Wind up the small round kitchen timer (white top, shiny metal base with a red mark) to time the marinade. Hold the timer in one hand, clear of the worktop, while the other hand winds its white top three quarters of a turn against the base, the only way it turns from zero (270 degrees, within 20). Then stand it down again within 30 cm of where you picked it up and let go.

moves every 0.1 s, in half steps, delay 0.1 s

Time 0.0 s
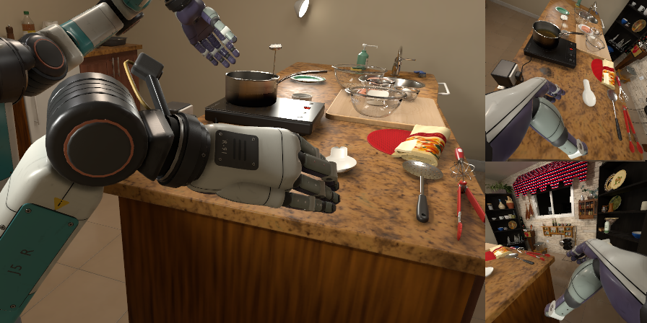C522 R515548354533566568595475479093t515490622i521603619m504605623r487605619l472601598e423587319 L497524474575559469496457410093t515510622i521397619m504395623r487394619l472398598e419511530

hold
L507508507502498501500t500496500i500503501m500504500r500504500l500502501e496494500
L517522518503496502500t500495500i500504501m500505500r500505500l500503502e489488498
R500498500 L523540524507492507500t500495500i500504501m500505500r500505500e496480495
L522554526514484511500t500496500m500504500r500504500
L514564519519480515500l500502501
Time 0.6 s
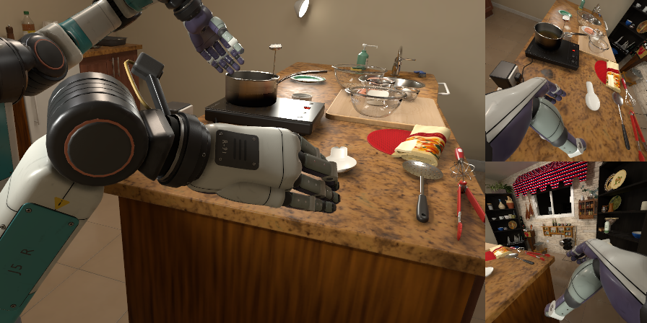C522 R515548354533566568594475479093t515490622i521603619m504605623r487605619l472601598e423586319 L501533479573564478504463407088t515504622i521401620m504401623r488400620l472401600e419506529

L503568507521478516500
L487574494520476517500i500501501
L475580484520476517500t500499500i500503501m500501500r500501500l500501501
L468584475520480517500i500502501r500500499
L463586469517482518500r500500499
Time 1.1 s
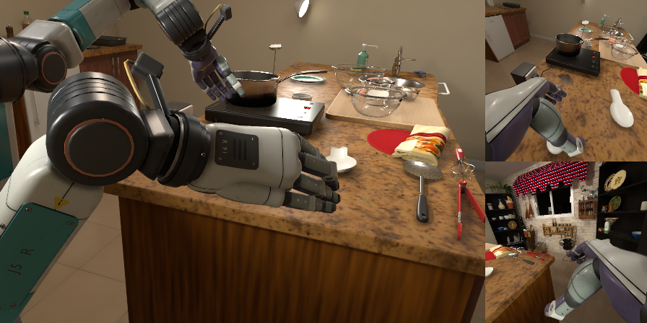C522 R515548354533566567594475479093t515490622i521603619m504605623r487605619l472601598e423587319 L497555478564577506529484405085t515503622i521403621m504402623r488403619l472404601e434492515

L461590468514484516500r500499500
L465592469512488515500
L477590476508492514500
L491586485504494512500e567534455
L503572495503496507500e551544475
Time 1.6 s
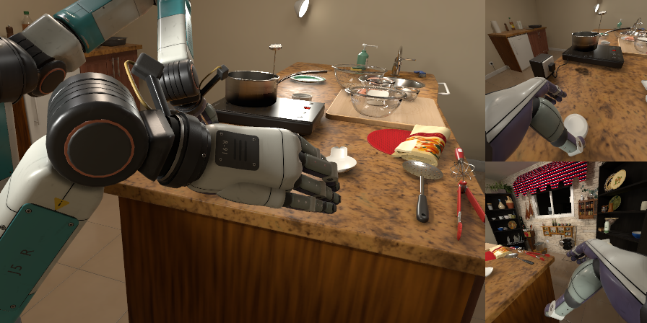C522 R515549353533566568594475479093t515490622i521603619m504605623r487605619l472601598e423587319 L490580471552583522540499408084t515502622i521403621m504403623r488401619l472404601e457492496

L512556503
L516538505499500502500
L513524506
L508514505
L503508502
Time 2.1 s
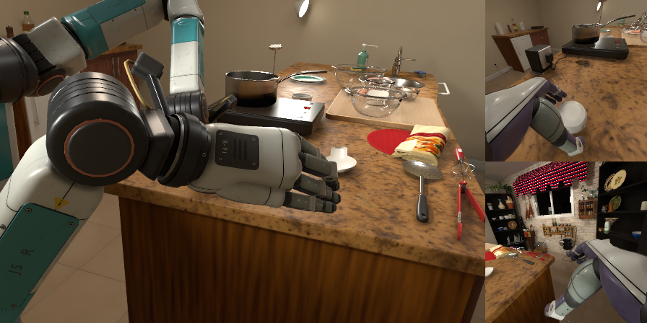C522 R515548354533566568595475479093t515490622i521603619m504605623r487605619l472601598e423587319 L493590472550584522541500409084t515502622i521403621m504403623r488401619l472404601e462499493

hold
hold
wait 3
L499498502
hold
hold
